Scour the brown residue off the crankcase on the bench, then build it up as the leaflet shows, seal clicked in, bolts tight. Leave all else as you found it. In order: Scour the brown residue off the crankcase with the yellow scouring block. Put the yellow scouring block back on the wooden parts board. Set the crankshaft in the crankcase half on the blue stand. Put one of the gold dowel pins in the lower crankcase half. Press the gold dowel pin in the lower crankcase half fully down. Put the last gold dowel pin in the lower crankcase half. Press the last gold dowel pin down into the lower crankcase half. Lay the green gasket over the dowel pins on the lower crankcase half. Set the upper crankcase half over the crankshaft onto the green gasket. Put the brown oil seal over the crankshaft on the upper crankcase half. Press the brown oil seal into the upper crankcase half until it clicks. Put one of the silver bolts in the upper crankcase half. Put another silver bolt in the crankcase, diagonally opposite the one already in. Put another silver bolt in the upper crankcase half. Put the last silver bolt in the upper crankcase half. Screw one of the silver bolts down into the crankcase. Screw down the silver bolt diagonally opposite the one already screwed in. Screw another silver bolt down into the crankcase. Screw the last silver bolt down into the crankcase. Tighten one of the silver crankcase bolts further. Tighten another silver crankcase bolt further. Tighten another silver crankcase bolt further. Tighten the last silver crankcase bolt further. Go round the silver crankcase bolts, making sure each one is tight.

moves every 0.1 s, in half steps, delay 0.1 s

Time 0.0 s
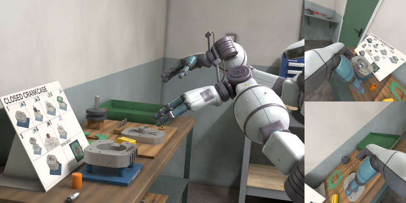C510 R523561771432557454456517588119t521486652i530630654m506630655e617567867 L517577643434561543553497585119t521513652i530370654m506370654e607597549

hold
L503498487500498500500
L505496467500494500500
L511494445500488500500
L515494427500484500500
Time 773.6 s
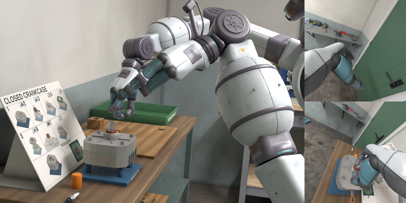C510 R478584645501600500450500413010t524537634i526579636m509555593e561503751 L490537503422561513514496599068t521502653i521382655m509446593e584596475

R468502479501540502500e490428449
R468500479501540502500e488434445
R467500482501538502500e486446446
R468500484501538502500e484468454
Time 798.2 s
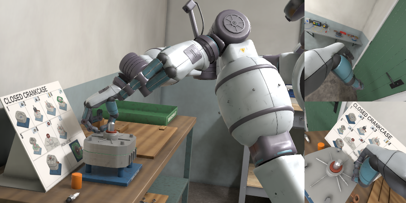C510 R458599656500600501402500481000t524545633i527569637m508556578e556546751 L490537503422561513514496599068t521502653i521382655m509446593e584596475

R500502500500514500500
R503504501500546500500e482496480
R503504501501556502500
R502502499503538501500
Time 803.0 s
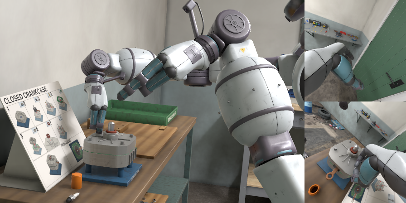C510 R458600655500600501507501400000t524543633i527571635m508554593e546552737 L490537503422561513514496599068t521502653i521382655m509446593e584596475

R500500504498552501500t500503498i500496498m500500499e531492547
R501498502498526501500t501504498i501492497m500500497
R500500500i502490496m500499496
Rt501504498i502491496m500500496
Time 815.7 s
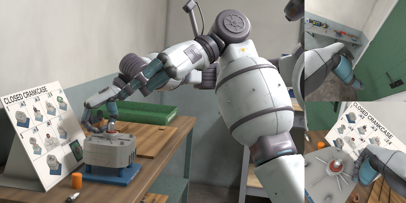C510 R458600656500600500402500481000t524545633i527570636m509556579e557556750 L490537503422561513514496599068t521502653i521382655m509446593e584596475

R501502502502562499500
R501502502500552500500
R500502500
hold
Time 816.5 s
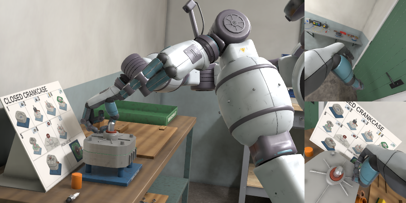C510 R458600656501600500401501510000t524545633i527570636m509556579e554557746 L490537503422561513514496599068t521502653i521382655m509446593e584596475

R502502499503552501500
hold
hold
hold
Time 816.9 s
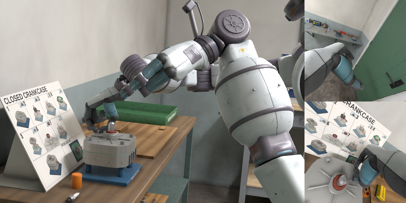C510 R459600656500600501408500539000t522545633i527570636m509556579e550557740 L490537503422561513514496599068t521502653i521382655m509446593e584596475

Rt503507497i502491495
Rt499500500i500499500
Rt500499500i500501500
Rt500499500
Rt501499500i500501500
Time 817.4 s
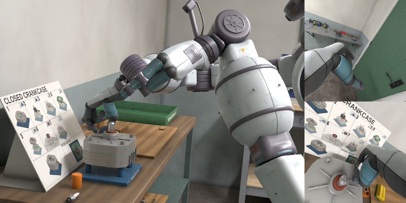C510 R459600656501600501408500539000t522544633i527571636m509556579e549557739 L490537503422561513514496599068t521502653i521382655m509446593e584596475

Rt501498500i500501500
Rt500494500i499505500m500500501
Rt501491501i499510499m500499506
Rt501493500m500498509
Rt502498500i500504499m500498509
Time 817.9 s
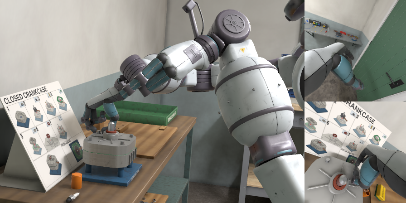C510 R459600656501600501408500539010t523537633i526578635m509555582e549557740 L490537503422561513514496599068t521502653i521382655m509446593e584596475

Rt501501500m500500507
Rm500501505
Rt500501500i500499500
Rm500500502
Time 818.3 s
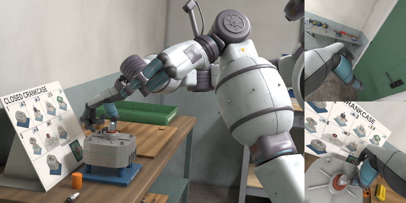C510 R459600656501600501408500539011t524536633i526580635m509554591e549557740 L490537503422561513514496599068t521502653i521382655m509446593e584596475

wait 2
R498500501500468500500
R497500499499434498500e532492549
R497500504497416499500
R498498501496414500500
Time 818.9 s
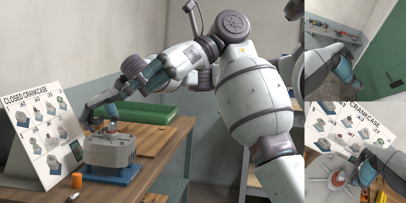C510 R458600656501600502402501519010t524537633i526579635m509554592e552557744 L490537503422561513514496599068t521502653i521382655m509446593e584596475

R498500501496414500500e530494538
R497500499498414501500
R497498499498418501500
R497500499497420499500e502492503
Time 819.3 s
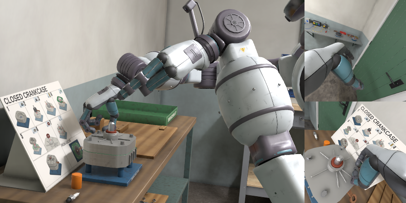C510 R458600656501600501405502467010t524537633i526579635m509554592e557555751 L490537503422561513514496599068t521502653i521382655m509446593e584596475

R497500499496422497500
R497500499497422499500
R499500498497420499500
R499500498497418499500e465512453
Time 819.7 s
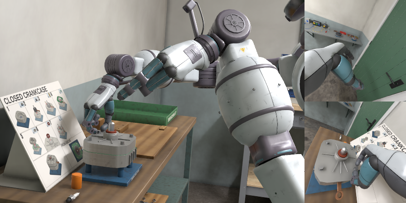C510 R458600655500600501442501418010t524537633i526579635m509554592e556555749 L490537503422561513514496599068t521502653i521382655m509446593e584596475

R500500496499414498500
R500500496499414498500
R500500496499434498500
hold
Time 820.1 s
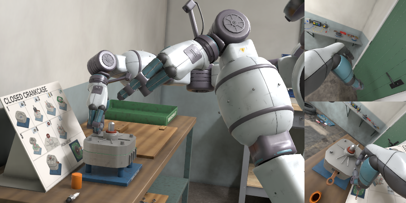C510 R458600655500600500497500400010t524537633i526579635m509554592e548558738 L490537503422561513513496599068t521502653i521382655m509446593e584596475

R501498502502490499500
hold
hold
R499502498502502499500t500501500i500499500
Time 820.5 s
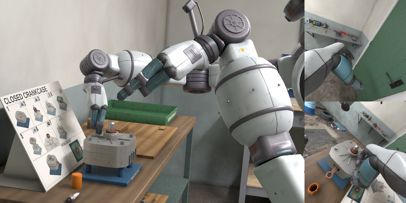C510 R458600655500600500512500401010t524537633i526579635m509554592e546558734 L490537503422561513514496599068t521502653i521382655m509446593e584596475

R498502497502504499500t500504500i500496501
hold
R500500500500502500500t500504500i500495500
R501500502500502500500t500503500i501495500
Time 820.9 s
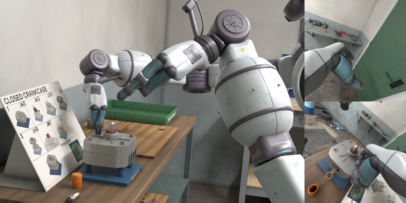C510 R458600654501600501511501401006t524540633i526577636m509554592e546557734 L490537503422561513514496599068t521502653i521382655m509446593e584596475

R500502500500508500500i501495500
R500502500500534500500t500503500i501495500e521496534
R499500503500558500500t500499500i500495500
R502498503498548501500i500495500
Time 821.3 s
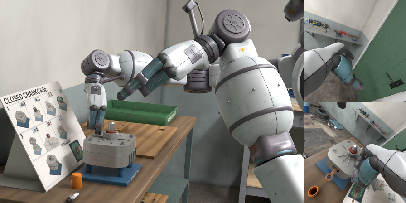C510 R457600654501600501501501400000t524542633i527571636m509554592e547557736 L490537503422561513514496599068t521502653i521382655m509446593e584596475

R501500502498522501500t500502499i500497498
Rt501509496i502491494m500500497
Rt502515493i503486490m500499496
Rt502515492i503486491
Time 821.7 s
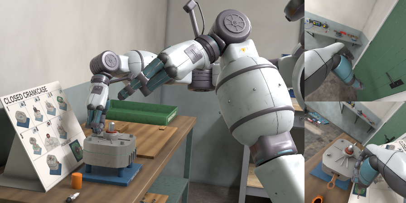C510 R458600655501600501480501402000t524543633i527569635m509554592e551557742 L490537503422561513514496599068t521502653i521382655m509446593e584596475

R501500502t502514493i503486492m500500496
R501500502500506500500m500500496
R501500502500532500500t502516492i503485491m500500496
R501500502500558500500m500500496
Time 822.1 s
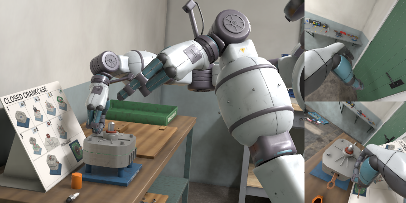C510 R458600655501600501478501402000t524544633i527569635m509554587e551557742 L490537503422561513514496599068t521502653i521382655m509446593e584596475

R501500502500548500500m500500496e523486533
Rm500500496
hold
Rm500501498
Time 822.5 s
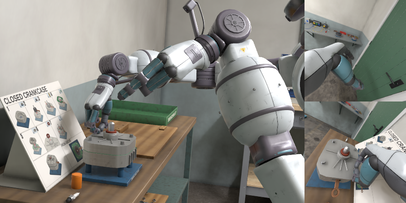C510 R458600655501600501452501412000t522544633i527569636m509554582e555555748 L490537503421561513514496599068t521502653i521382655m509446593e584596475

hold
R499502503501518502500
R501502502501548502500m500501499
R501502502500556500500e519498522
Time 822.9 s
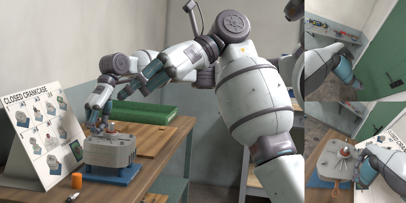C510 R458600655501600501449501414000t523544633i527569636m509555580e555555748 L490537503422561513514496599068t521502653i521382655m509446593e584596475

R501502502500536500500
hold
hold
hold
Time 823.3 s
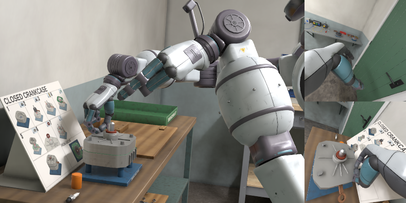C510 R458600655501600501429501430000t521544633i527569636m509556579e557554751 L490537503422561513514496599068t521502653i521382655m509446593e584596475

R501502502500532500500e506530499
R501502502500560500500
R503502501500552500500
R502502499501524502500t507516492i503485491
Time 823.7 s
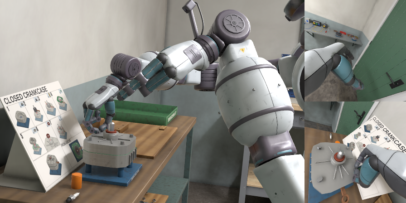C510 R458600655501600500416501445000t521544633i527569636m509556579e558558751 L490537503422561513514496599068t521502653i521382655m509446593e584596475

R502502499
hold
hold
R502502499500532500500
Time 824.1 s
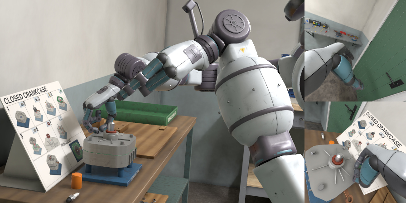C510 R458600656500600501411500454000t521544633i527569636m509556579e558558751 L490537503422561513514496599068t521502653i521382655m509446593e584596475

R502502499500560500500
R503502498500550500500
R503502496502522499500
hold
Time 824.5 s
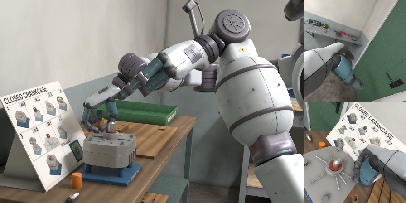C510 R458600656500600500402500480000t521545633i527568635m509556579e557559749 L490537503422561513514496599068t521502653i521382655m509446593e584596475

hold
R503502496500532500500
R503502496501560502500t507516491i502486492
R504502495501552502500
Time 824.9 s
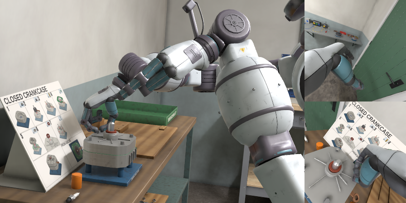C510 R458600657501600500401501489000t522545633i528568635m509556579e556559748 L490537503422561513514496599068t521502653i521382655m509446593e584596475

hold
Rt507516491i494487491
hold
hold
